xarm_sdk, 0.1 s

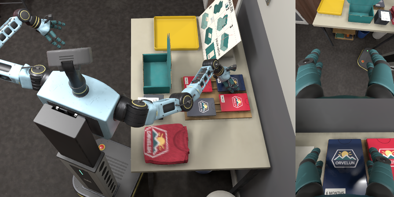R 624 -579 856, 29 -63 -72, -91 -41 0, 112, tips 19 -66 131, 19 66 131, -19 66 131, -19 -66 131. L 401 360 1079, 33 -57 -76, -87 -50 0, 112, tips 19 66 131, 19 -66 131, -19 -66 131, -19 66 131. Base. Camera -411 -515 2328, 44 20 -87, 39 -92 -2
right.set_servo_cartesian([624.3, -579.4, 855.6, 179.9, -44.1, -65.5])
right.set_gripper_position(850)
right.move_thumb(18.6, -66.0, 131.1)
right.move_index(18.6, 65.8, 131.2)
right.move_middle(-18.6, 65.8, 131.2)
right.move_ring(-18.6, -65.8, 131.2)
left.set_servo_cartesian([400.5, 359.8, 1079.2, 179.8, -40.9, -60.0])
left.set_gripper_position(850)
left.move_thumb(18.6, 66.1, 131.0)
left.move_index(18.6, -66.1, 131.0)
left.move_middle(-18.6, -66.2, 131.0)
left.move_ring(-18.6, 66.1, 131.0)
base.move(0.0, 0.0, 0.0)

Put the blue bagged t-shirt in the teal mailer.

right.set_servo_cartesian([624.0, -580.9, 845.5, 179.9, -44.1, -65.5])
right.move_thumb(18.6, -65.8, 131.2)
right.move_index(18.6, 65.7, 131.2)
right.move_middle(-18.6, 65.7, 131.2)
right.move_ring(-18.6, -65.7, 131.2)
left.set_servo_cartesian([400.5, 359.9, 1079.1, 179.8, -40.9, -60.0])
base.move(0.0, -0.1, 0.0)
